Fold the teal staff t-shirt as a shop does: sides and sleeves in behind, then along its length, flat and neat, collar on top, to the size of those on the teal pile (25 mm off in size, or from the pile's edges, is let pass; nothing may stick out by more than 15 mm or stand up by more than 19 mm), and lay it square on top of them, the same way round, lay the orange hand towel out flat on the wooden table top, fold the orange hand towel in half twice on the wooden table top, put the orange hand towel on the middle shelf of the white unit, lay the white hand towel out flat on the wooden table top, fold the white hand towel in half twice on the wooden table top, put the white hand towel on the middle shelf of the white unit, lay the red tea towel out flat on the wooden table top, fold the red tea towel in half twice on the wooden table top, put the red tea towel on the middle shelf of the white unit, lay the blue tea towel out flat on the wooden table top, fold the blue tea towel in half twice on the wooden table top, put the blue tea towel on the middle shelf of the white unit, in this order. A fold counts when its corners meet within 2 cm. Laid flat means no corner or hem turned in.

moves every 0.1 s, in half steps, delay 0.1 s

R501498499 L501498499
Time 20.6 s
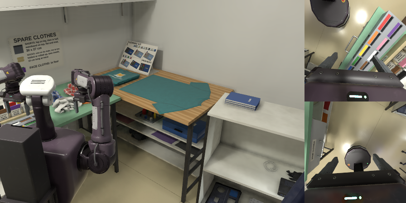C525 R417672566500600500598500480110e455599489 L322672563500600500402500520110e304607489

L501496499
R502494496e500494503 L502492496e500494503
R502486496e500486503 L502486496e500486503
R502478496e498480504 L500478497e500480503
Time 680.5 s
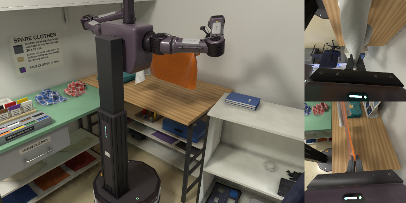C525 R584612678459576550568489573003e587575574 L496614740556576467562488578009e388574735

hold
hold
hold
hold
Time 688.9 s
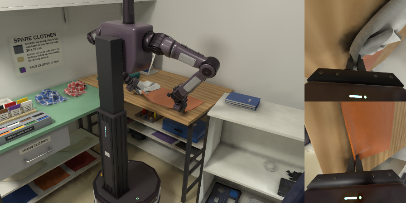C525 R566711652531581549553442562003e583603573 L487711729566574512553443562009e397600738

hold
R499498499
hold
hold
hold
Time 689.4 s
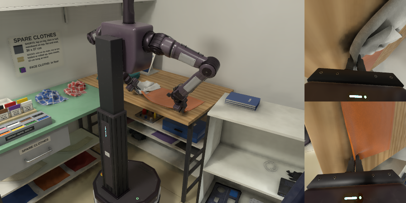C525 R566711652531581549553442562003e583603573 L487711728566574512554443562009e397600738

R497498497500500500515 L499498499500500500517
R496496496 L499496499
hold
R499498496500500500516 L499496499500500500518
R495498488 L492492494
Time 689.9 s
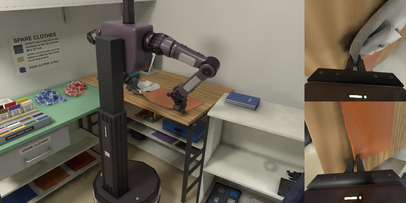C525 R565711651530582549554443562019e583603573 L487711728565575512554443562023e396600738

R493496480 L484486491500500497506
R490494471 L475480487
R489492470500500500504e490494477 L471474486500500500503
R492490475e490494477 L472470493
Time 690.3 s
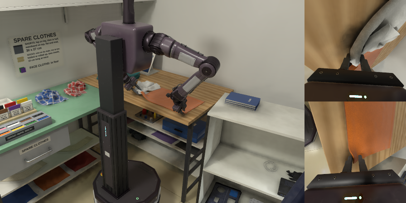C525 R563710645530582549554443562023e582601569 L481706726566574512553443562032e391597736

R497488481500500500503 L477468501
R499484490499500501500 L481468506500500503500
R500482497494500505505 L485466513497498508500
R507474507491498511500 L492464521492496515500
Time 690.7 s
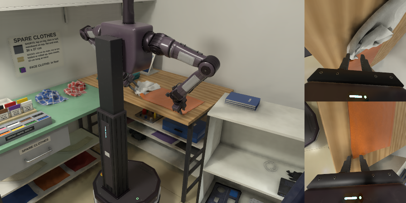C525 R563706644528584546555447564031e581598565 L478699728562578511555447564032e384590732

R510466515488498516505 L497464530489496521500
R517458522485498519500 L502462541489496523500
R522450528483498517505 L507462550489496523497
R529444536483498517500 L513460560489494523497
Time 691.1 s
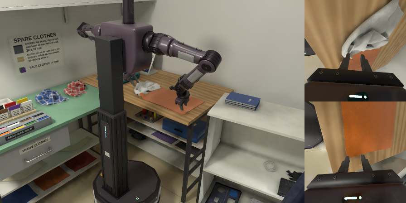C525 R567698649517591539559459569041e581591563 L478691736550586507560460569032e382586731

R530440543483500517503 L516458566492494524500
R529448539486500515500 L516464558492496521500
R524460530488500511500 L514474543494498514497
R510478515 L507486520497498508500
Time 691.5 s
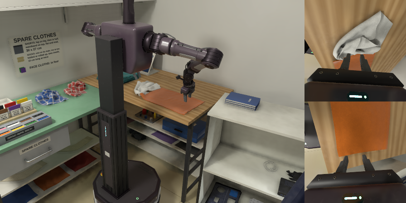C525 R573687657507595529563473573044e585590570 L482684749537593502563473573029e389586736

R501490504499500501500 L501494504
hold
hold
hold
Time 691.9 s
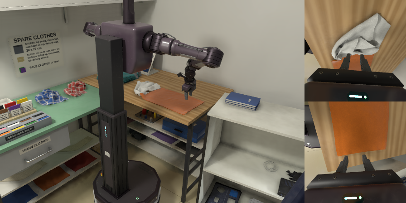C525 R573686658506596528563474573044e586589571 L482683749535593502563474573029e391586737

hold
hold
R499500499
R499500499
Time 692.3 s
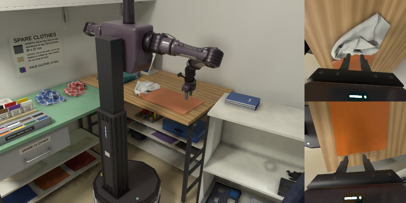C525 R573686658506596528563474573044e586590571 L482684749535594502563475573029e391586737

L499500499
hold
hold
hold
R504496504499500501500 L502496506499494499500
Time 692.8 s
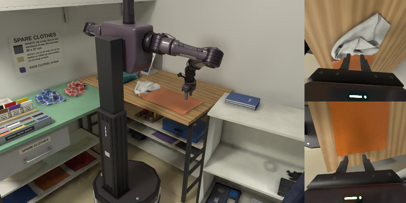C525 R573686658506596528563474573044e586590571 L482684750535594502563475574029e391586737

R511494512496500501500 L505494517497486500503
R516492521494500502500 L508492530494478502500
R521490527491500502500 L512492538491474502505
R524490530491502502500e517498549 L512492540491470502500
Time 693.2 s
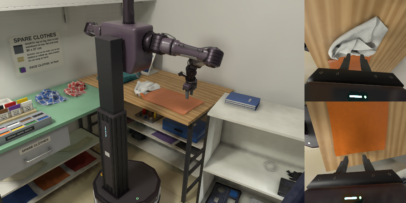C525 R577685662505597524563479574044e588591577 L484683756534594503551478583034e394586739

R522490528491502502500 L510490542491470502500
R521488527491500502500 L510488542493470501500
R521488527491500502500 L510490539494470502505
R522488528493500501500 L512490540493470504500
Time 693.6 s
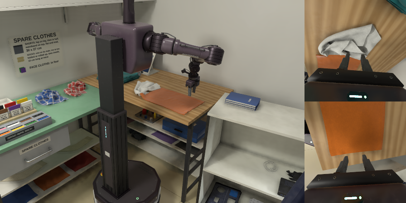C525 R582683669503598517564485575044e591590587 L487681765532595505531484594039e398586742

R522488528491500502500 L512490540491470502500
R521490527491500502500 L512490540491470502500
R521488530491500502500 L510490542493470504503e535496515
R521488530491500502500 L510490539493470504500e537496515
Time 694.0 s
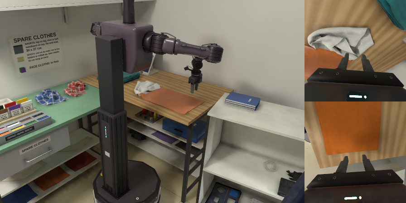C525 R586681675501599512564490576044e592590598 L489679774529596506511491599043e405586745

R521488527491500502500 L512490540493470501500e536500513
R521488527491500502500 L512490540493470501500
R522488528491502502500e498484561 L512490540491470502504
R522490528493502501500e496474559 L512490540493472504500
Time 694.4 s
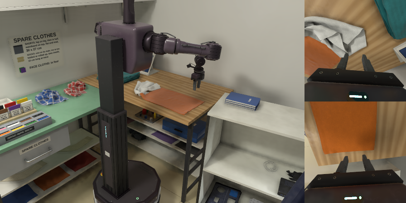C525 R591678682499600505565497576044e592588609 L492677783526596506488497599046e412586747

R524490527493500501500e494474559 L512490540493472504500
R523488525491500502500e489474563 L510490539491470502500
R520488525491500502500e486476566 L511490536493470501504
R516490521493500501500e485484556 L508492530496476501500
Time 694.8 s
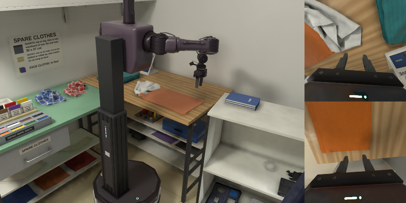C525 R597676689497600498565504576044e590582621 L495676794522597505464504593050e420586749

R512494513496500501500e489492542 L506494522497484503500
R507496505e493492525 L501494510499492501500
Re495496512 L500496500
hold
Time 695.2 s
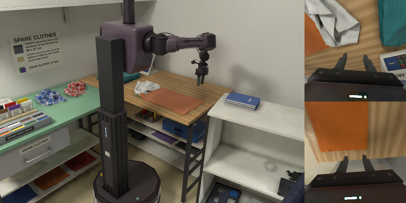C525 R599675691496600496565506576044e589580625 L496675797521598505456505590050e424586750

hold
hold
hold
R499502499 L500502497
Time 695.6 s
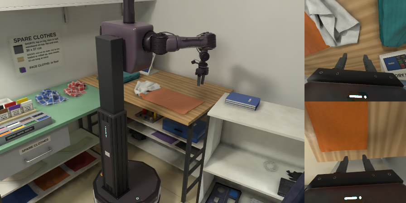C525 R599675691496600496565506576044e589580625 L496675797521598505457505590050e424586750

R499514499e497520508 L499512496e510518502
R499530496e497538508 L499528496e510536502
R499542496e497546508 L499542499e511544501
R500548497e497546511 L499548499e515546502
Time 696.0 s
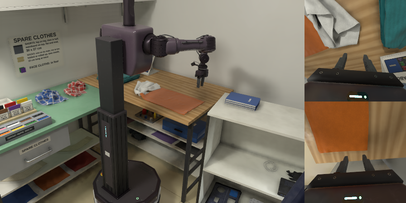C525 R599683691496600496565506576044e589587626 L496683797521598505457505590050e424592749

R500540497e497538511 L500538497e511538501
R499532499e497536508 L502532496e510534502
R497536497e497544508 L499536496e510542502
R499534496e497540508 L497532497e508538501
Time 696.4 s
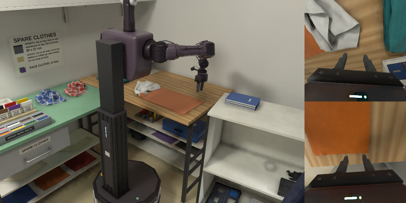C525 R599692691496600496565506576044e589595626 L496692797521598505457505590050e424601749

R500534497e497538508 L499532499e510536502
R500532497e498540507 L500530497e510540502
R499522496e498532507 L499522496e507534502
hold
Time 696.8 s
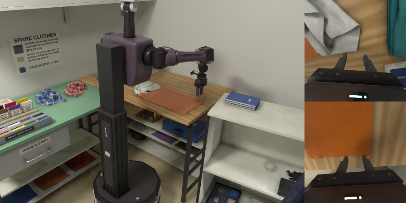C525 R599698691496600496565506576044e589603625 L496697797521598505457505590050e424608750

R497500497
L499498496
hold
hold
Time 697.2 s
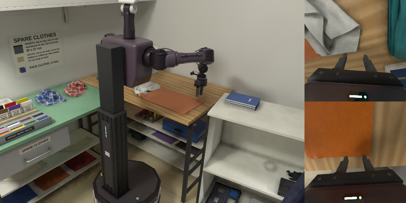C525 R599698691496600496565506576044e589603625 L496697797521598505457505590050e424609749

R500500497 L499512501499498501500
L497526503497498503503
L499540501497498503500
L499544501497498503500
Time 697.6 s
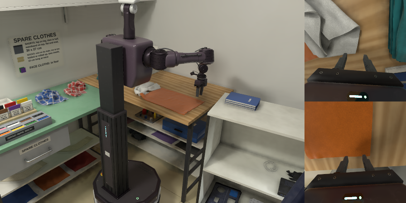C525 R599698691496600496565506576044e589603625 L495704798519598503455506589050e427611750

L497542500497498503500
L497534500
L497528497
L499522496
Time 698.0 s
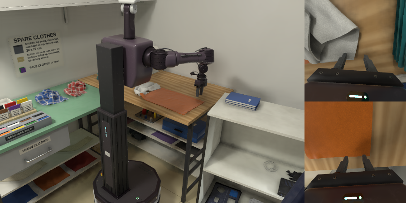C525 R599698691496600496565506576044e589603625 L495712798518598502454507589053e431615749

L499514496
L500508497500500500492
L502502493499500499500
L502500490499500499484
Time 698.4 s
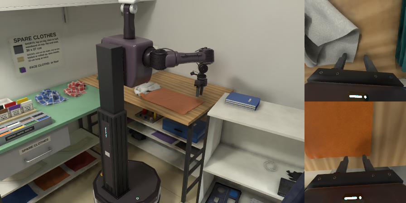C525 R599698691496600496565506576044e589603625 L495713798519598501454507589053e432616749

L502500490497500500500
L503500489497500500481
L503500489496500498500
L502502490496502498490
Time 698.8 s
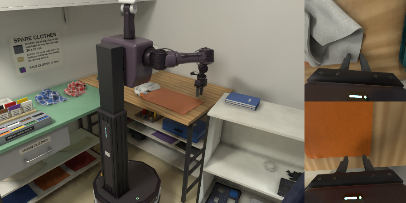C525 R599698691496600496565506576044e589603625 L496713796520598499455510588029e432616749

L503502489495502497490
L501500489495500497490
L502502487493502495490
L502502487489502494495
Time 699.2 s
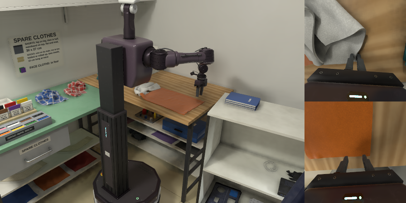C525 R599698691496600496565506576044e589603625 L497713794523597494456516589010e433617749

L502500487486502494495
L501502492488502495500
hold
L499500493
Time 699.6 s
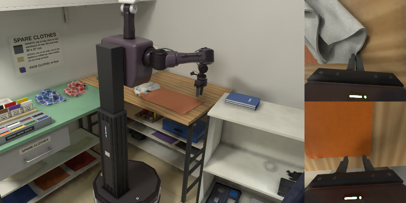C525 R599698691496600496565506576044e589603625 L498713793526596486458524587003e436618749

hold
hold
hold
L498490494
L496480490
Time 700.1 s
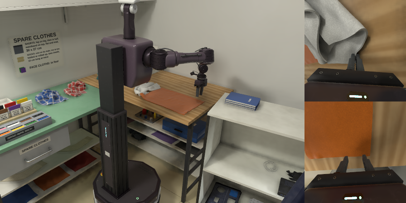C525 R599698691496600496565506576044e589603625 L498713793526596486458524587003e435617749

L497466487
L497456484
L497452484
L497454484
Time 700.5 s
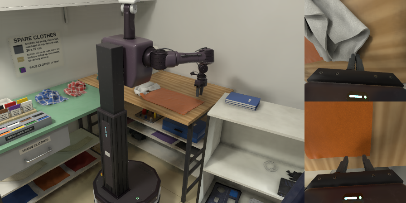C525 R599698691496600496565506576044e589603625 L497706791526596486458524587003e429614749

L497452484
L497454487e491478502
L497464487499502499500e496482501
L498472489
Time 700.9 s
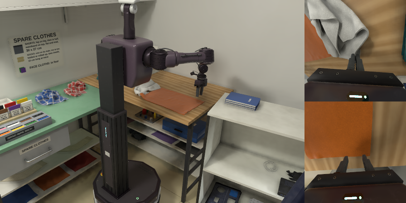C525 R599698691496600496565506576044e589603625 L497695788526595486458524588003e424609749

L499484493500500500500
hold
hold
hold
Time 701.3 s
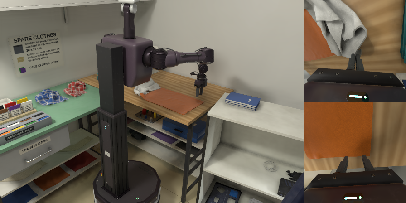C525 R599698691496600496565506576044e589603626 L497694788526595486458524588003e424609749

hold
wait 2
L496486490503506497500
L494472484506510492500
L490456477509516489500
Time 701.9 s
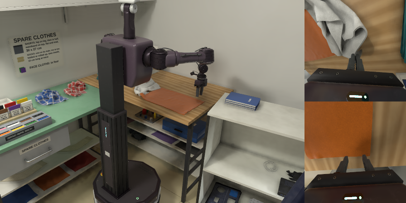C525 R599698691496600496565506576044e589603626 L496692787527595487461524589003e420608749

L486444469512522487500
L486440467512524484500
L488440468512522484500
L488440468512522484500
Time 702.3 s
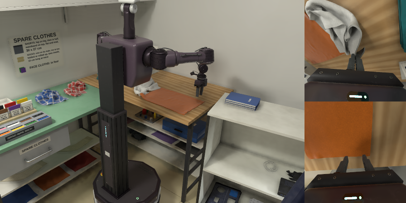C525 R599698691496600496565506576044e589603626 L493680781536593490478519596003e406605745

L488440468512524484500
L488440468512524487500
L488440468512524487500
L488440468512524484500
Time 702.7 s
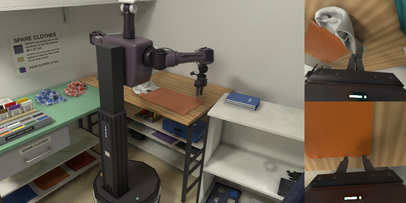C525 R599698691496600496565506576044e589603626 L490666773546589492499509600003e395603740

L488440468512522484500
L488440468514522485500
L488444468512524487500
L490454474511520488500
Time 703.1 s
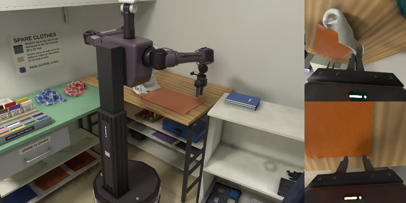C525 R599698691496600496565506576044e589603626 L488653767554584492517498598003e386601734

L493466483508512491500
L496480490503506495500
hold
hold
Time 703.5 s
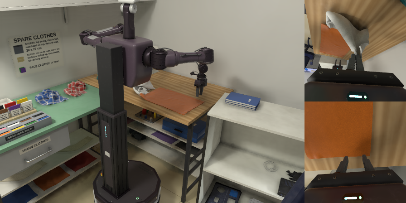C525 R599698691496600496565506576044e589603626 L487648765558581492523494597003e383601732

hold
hold
hold
L500498494
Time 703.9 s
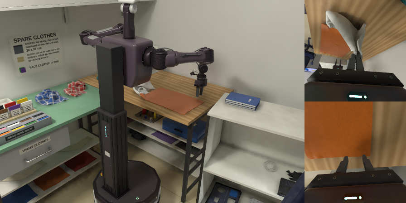C525 R599698691496600496565506576044e589603626 L487649765557581492523494597003e383601732

hold
hold
hold
hold
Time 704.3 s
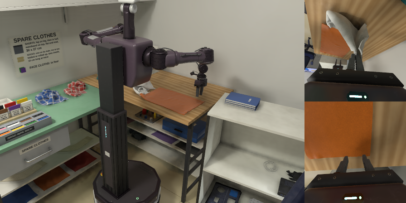C525 R599698691496600496565506576044e589603626 L487649765557581492523494597003e383601732

hold
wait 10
L499504508501500501500
L500510524502498506500
L502520538505496509500
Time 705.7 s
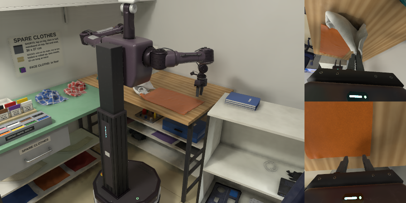C525 R599698691496600496565506576044e589603626 L487650768556583493522494597003e385601733

L503526548506494510500
L503530551506494513500
L503530551506494513500
Re500502506 L504532547506494510500e538496525
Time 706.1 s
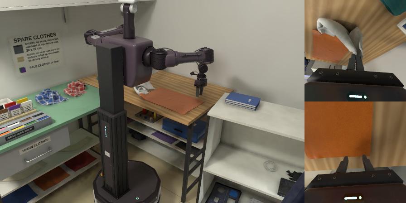C525 R599698691496600496565506576044e589603626 L488658781548588499518491598003e392601739

L504534544508494512500
L506534543508492512500
L506538540508492512500
L508540539506494510500
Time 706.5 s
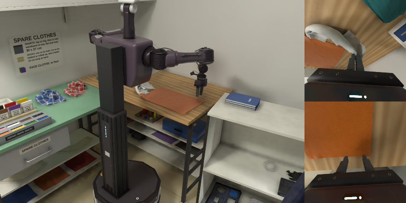C525 R599698691496600496565506576044e589603626 L489666791540592505514488598003e400601743

L509540535505494509500
L509542535505494509500
L509544532504494507500
L508546530504496507500
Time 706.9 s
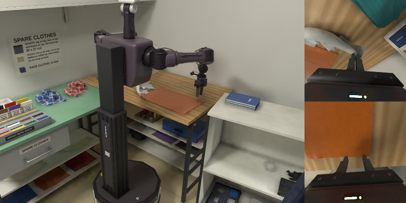C525 R599698691496600496565506576044e589603626 L491677799534594509511487598003e408603746

L510546529504496507500
L511550528504494507500e551508516
L510552526504494507500
L510550526504494507500
